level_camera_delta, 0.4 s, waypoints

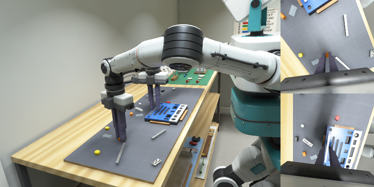R 39 369 922, 0 100 0, 91 0 -42, 18. L -102 381 696, 0 100 0, 69 0 -72, 13. Base. Camera 408, -3 31 95, 100 8 0

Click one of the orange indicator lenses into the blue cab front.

R500494500500500500497 L500494500500499500487 B500500500
